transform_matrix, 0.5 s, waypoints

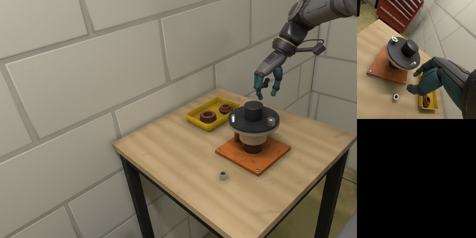R 474 -56 127, -1 1 -100, 40 92 0, 15, tips 12 20 104, 13 59 106, 5 36 61. Base. Camera 67 562 504, 69 -52 -51, -65 -75 -12
matrix: -0.917 0.400 -0.007 0.474 0.400 0.917 0.007 -0.056 0.009 0.004 -1.000 0.127; gripper: 0.015; thumb: 0.012 0.020 0.104; index: 0.013 0.059 0.106; middle: 0.005 0.036 0.061
base: 0.000 0.000 0.000

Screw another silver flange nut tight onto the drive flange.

matrix: -0.875 0.483 0.001 0.490 0.483 0.875 0.003 -0.079 0.001 0.003 -1.000 0.053; gripper: 0.014; index: 0.013 0.058 0.106; middle: 0.005 0.036 0.063
